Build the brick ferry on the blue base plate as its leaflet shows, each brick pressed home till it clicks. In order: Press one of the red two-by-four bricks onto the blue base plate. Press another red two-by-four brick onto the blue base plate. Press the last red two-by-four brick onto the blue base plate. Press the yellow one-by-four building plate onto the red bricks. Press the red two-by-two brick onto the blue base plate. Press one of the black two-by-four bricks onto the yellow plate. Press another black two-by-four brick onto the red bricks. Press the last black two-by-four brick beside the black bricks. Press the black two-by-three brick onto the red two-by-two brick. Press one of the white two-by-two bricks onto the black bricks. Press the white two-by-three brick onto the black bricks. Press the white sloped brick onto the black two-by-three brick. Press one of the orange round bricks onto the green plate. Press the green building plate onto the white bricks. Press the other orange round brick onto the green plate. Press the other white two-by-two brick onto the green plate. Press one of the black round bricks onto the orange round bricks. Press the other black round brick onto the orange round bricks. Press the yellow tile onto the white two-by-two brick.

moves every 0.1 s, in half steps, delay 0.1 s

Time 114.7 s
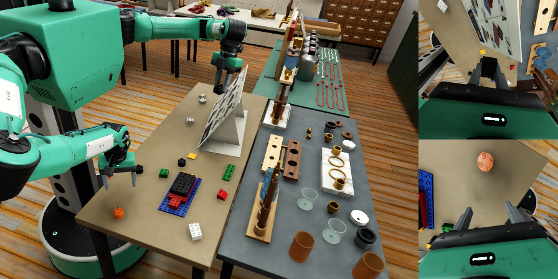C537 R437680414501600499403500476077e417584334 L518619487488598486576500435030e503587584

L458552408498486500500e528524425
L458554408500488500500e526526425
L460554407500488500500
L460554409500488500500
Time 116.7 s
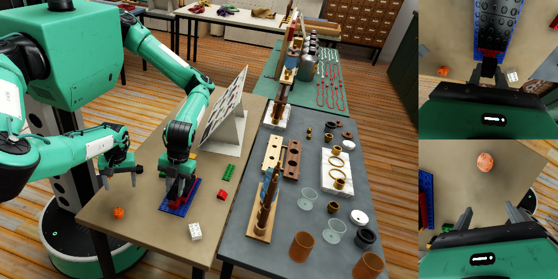C537 R437680414501600500403500476077e417584334 L485673404494598481596500471030e499626506

hold
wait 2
L501498506
hold
hold
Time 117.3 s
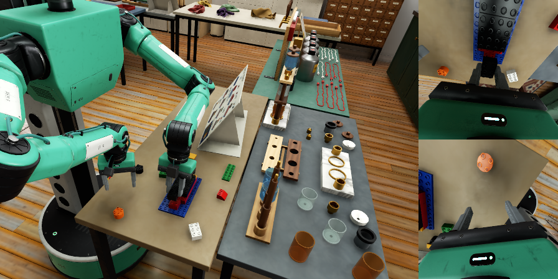C537 R437680413501600500403500476077e417584334 L485674404494598481596500470030e499626506

hold
L500502506502498500500e492516500
L501508510502496500500e482534503
L501520510502496500500
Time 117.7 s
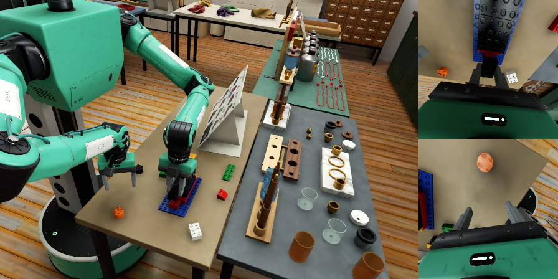C537 R437680413501600500403500476077e417584334 L485674405494598482596500471030e498627506

L500528506
L501526504
L501520506
L501512506
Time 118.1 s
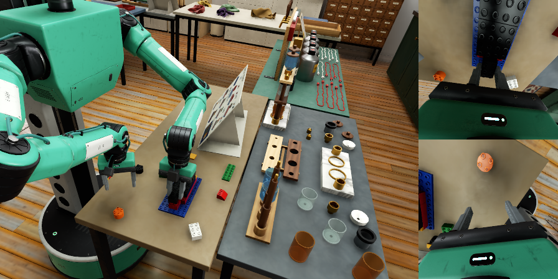C537 R437680413501600500403500476077e417584334 L485679406495598483596500473030e496632507

L499506504
L499504504
hold
L500502502
